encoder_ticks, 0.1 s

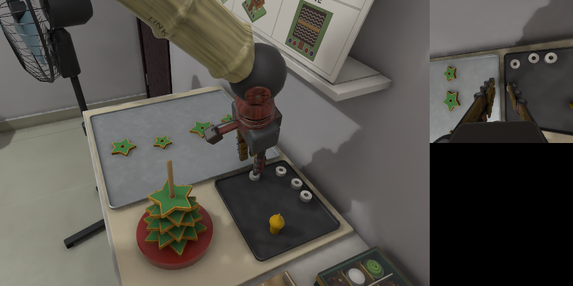R joints 8 39 22 69 27 39 -26, 803 -24 51, 26 25 -93, 1 -97 -25, 32. Torso joints 233. Camera 518 -402 497, 34 68 -65, 91 -41 4
2136,2494,2295,2836,2352,2492,1752,32,233

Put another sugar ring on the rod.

2146,2487,2301,2844,2359,2489,1737,32,233
